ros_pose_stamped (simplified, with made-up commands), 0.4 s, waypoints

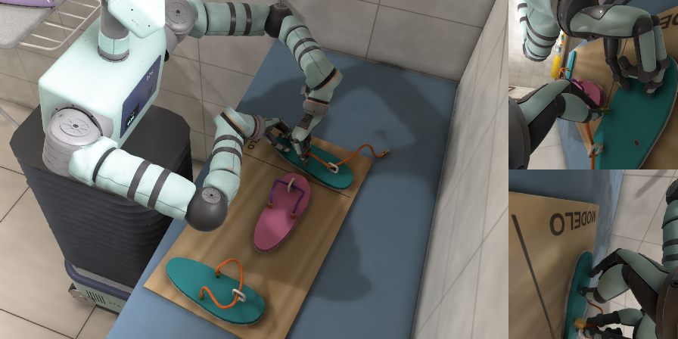R 476 142 832, 77 -1 -64, 1 100 0, 12, tips 12 21 104, 12 56 105, 6 36 61. L 532 99 857, 32 -16 -93, 43 90 -1, 0, tips 15 -34 105, 13 -48 107, 6 -37 58. Base. Camera 683 -774 1874, -20 60 -78, 94 35 3
right_pose: {position: {x: 0.4762, y: 0.1418, z: 0.8316}, orientation: {x: 0.007, y: 0.905, z: -0.002, w: 0.426}}
right_gripper: {position: 0.0122}
right_thumb: {thumb_x: 0.0118, thumb_y: 0.0214, thumb_z: 0.1037}
right_index: {index_x: 0.0124, index_y: 0.0561, index_z: 0.1048}
right_middle: {middle_x: 0.0057, middle_y: 0.0364, middle_z: 0.0610}
left_pose: {position: {x: 0.5324, y: 0.0985, z: 0.8567}, orientation: {x: 0.217, y: 0.959, z: -0.044, w: 0.179}}
left_gripper: {position: 0.0000}
left_thumb: {thumb_x: 0.0153, thumb_y: -0.0344, thumb_z: 0.1051}
left_index: {index_x: 0.0131, index_y: -0.0481, index_z: 0.1067}
left_middle: {middle_x: 0.0056, middle_y: -0.0371, middle_z: 0.0583}
base: {forward: 0.0000, left: 0.0000, turn_left: 0.000}

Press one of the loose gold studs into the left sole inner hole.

right_pose: {position: {x: 0.4772, y: 0.1415, z: 0.8289}, orientation: {x: 0.007, y: 0.906, z: -0.004, w: 0.423}}
right_gripper: {position: 0.0144}
right_thumb: {thumb_x: 0.0130, thumb_y: 0.0200, thumb_z: 0.1040}
right_index: {index_x: 0.0123, index_y: 0.0577, index_z: 0.1051}
right_middle: {middle_x: 0.0057, middle_y: 0.0365, middle_z: 0.0604}
left_pose: {position: {x: 0.5322, y: 0.0996, z: 0.8494}, orientation: {x: 0.219, y: 0.959, z: -0.041, w: 0.176}}
left_thumb: {thumb_x: 0.0129, thumb_y: -0.0431, thumb_z: 0.1021}
left_index: {index_x: 0.0155, index_y: -0.0354, index_z: 0.1021}
left_middle: {middle_x: 0.0056, middle_y: -0.0371, middle_z: 0.0575}
